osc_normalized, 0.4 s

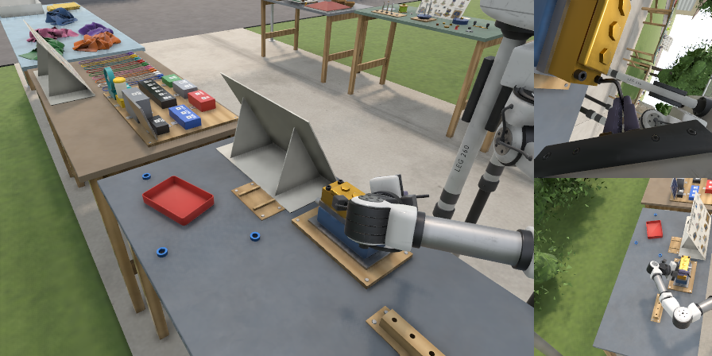R 514 -94 179, -88 -26 -39, -20 -55 81, 5. Base. Camera 1080 206 639, -48 -66 -58, -81 59 0

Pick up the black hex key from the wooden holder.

[-0.021, 0.046, -0.044, -0.303, -0.176, -0.004, 1.00, 0.000, 0.000, 0.000]
